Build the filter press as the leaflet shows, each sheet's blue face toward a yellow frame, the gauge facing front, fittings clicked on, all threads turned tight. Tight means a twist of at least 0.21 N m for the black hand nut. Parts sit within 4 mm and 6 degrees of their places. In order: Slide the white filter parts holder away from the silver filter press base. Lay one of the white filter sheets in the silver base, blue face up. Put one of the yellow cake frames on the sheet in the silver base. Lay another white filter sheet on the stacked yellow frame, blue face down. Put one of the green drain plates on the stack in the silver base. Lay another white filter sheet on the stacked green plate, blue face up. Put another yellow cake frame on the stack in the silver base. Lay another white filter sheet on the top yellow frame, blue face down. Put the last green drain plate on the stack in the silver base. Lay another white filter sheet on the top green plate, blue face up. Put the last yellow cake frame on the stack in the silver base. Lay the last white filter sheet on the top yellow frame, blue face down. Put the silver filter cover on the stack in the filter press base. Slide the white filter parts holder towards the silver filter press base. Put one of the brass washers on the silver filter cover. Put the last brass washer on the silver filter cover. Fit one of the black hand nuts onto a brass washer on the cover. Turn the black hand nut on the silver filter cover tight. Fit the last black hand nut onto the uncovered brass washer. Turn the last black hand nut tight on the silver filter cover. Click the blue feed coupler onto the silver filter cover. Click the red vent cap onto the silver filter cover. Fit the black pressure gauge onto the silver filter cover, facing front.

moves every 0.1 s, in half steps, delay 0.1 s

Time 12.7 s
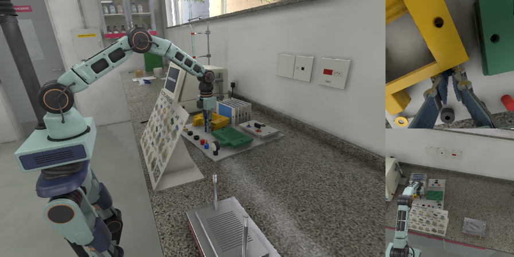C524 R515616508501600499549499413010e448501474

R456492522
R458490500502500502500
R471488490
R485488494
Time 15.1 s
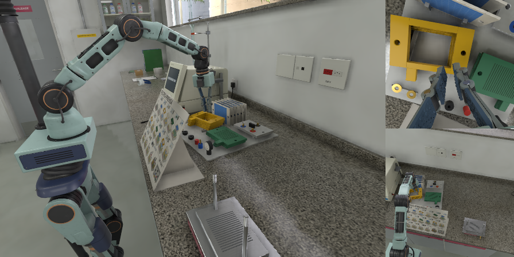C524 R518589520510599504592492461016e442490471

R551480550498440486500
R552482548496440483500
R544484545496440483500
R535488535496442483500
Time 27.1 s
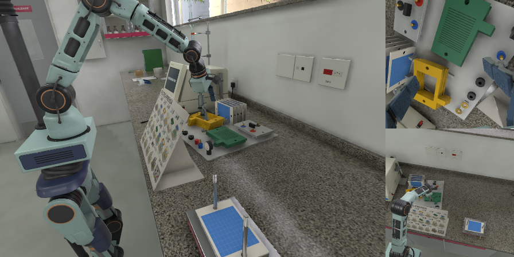C524 R517580489522593529460536416118e427470456

R499532617492518515500
R499536615489520517500
R498538611487524518500
R499544607483532522500
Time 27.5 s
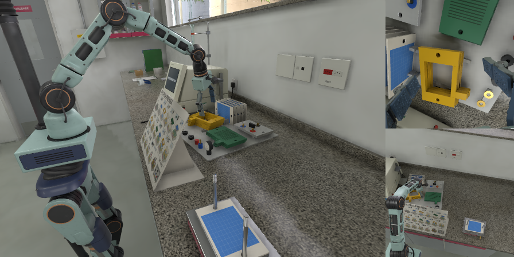C524 R516588515513597519443523421118e432483476

R500550597478536523500
R500546573479534519500
R499538550482528514500
R499520524491516507500
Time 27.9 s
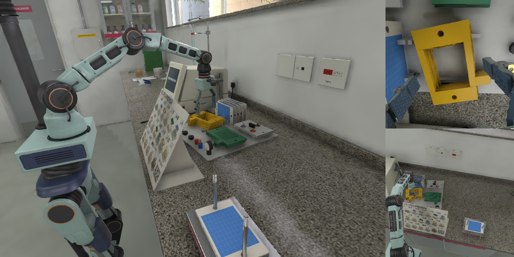C524 R516598532500600501423501436118e439508492

R501506508
R502498500502502498500
hold
hold
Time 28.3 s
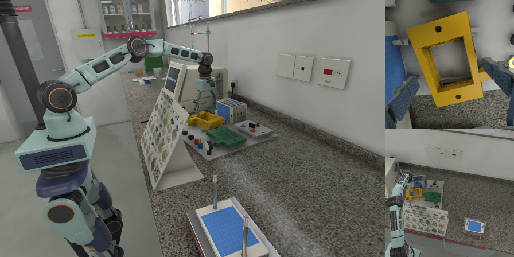C524 R516599533500600500422500438118e440510493

hold
hold
R502520498
R503540496
R502546498
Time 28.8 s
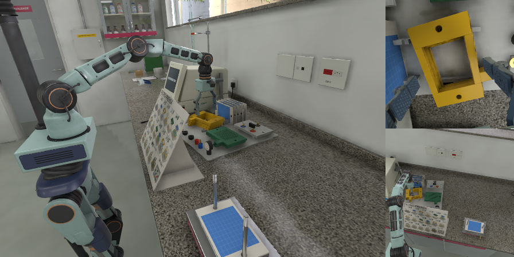C524 R516600533500600500422500438118e440511493

R500534500
R498520500
R500506500
hold
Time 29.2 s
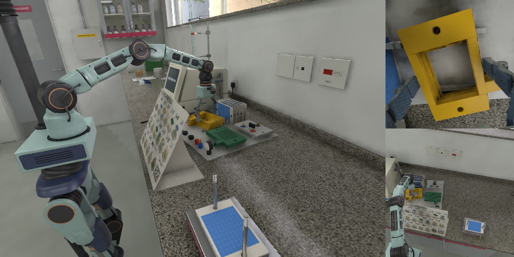C524 R516608532500600500422500438118e441514493

R500500500500500500480
R500500500
hold
hold
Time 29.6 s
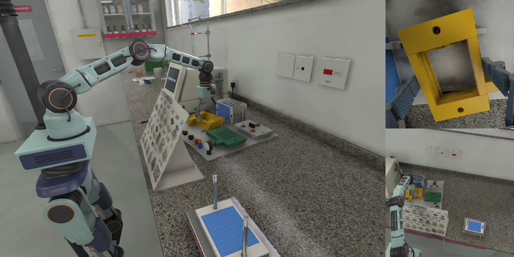C524 R516608532500600500422500438110e441514493

hold
hold
hold
hold
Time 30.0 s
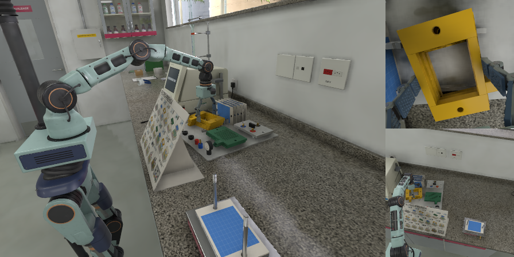C524 R516608532500600500422500438109e441514493

R501472492500496502500
R501442476501490504500
R502426442503482507500
R503432408505474509500
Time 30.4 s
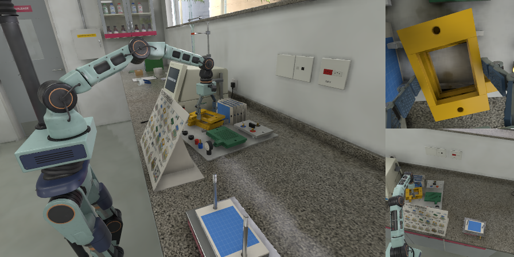C524 R517602530499600500424499435109e441511492

R508444390505474509500e504442446
R511454380503478507500
R512466378503482507500
R516470377501484506500
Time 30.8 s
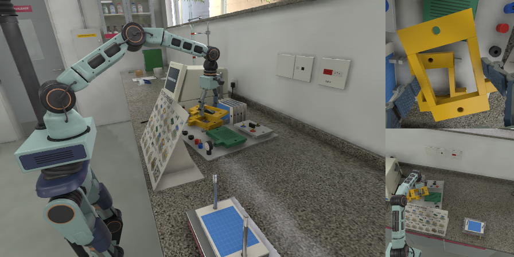C524 R518590508493600503437498422109e442497480

R520472378501486504500
R522474378502486500500
R524474376504486501500
R526474378504486499500
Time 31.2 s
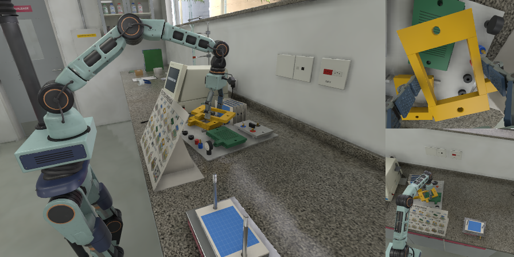C524 R522584480490599504447499415109e445491466

R529474381504486499500
R530472379505488497500
R528474377505490497500
R526474376505490497500
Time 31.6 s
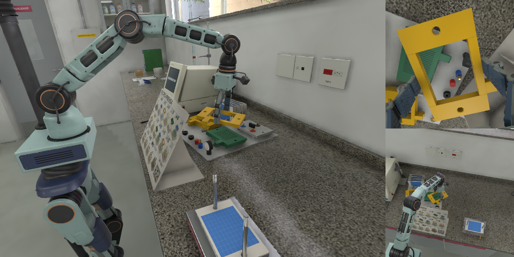C524 R528578454491599507456502410109e449491452

R520476378505492495500
R510478378505496497500
R496480376502500498500
R484482374502504498500
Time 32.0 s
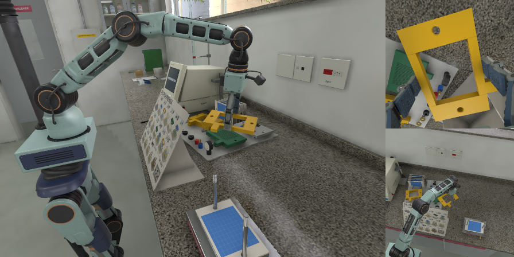C524 R533573427493599511462507408109e452493437

R471482379500510498500
R461482379500516500500
R452482386498522502500
R447484391498526502500e479480467
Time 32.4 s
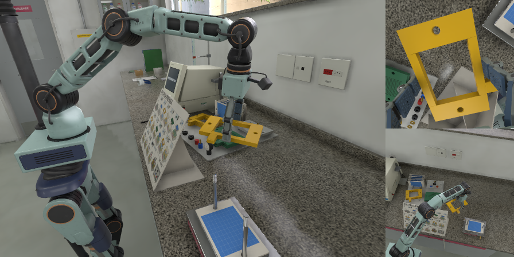C524 R526569396495599513454509412109e449490421

R437486390496532501500
R433492391493538503500
R432502397493542503500
R432512397492548501500
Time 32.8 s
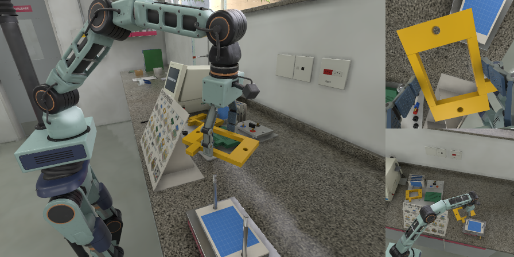C524 R514566375497599511435506424109e444486416

R432526397488552500500
R437536402486552502500
R451538420488544502500
R464532440490534501500
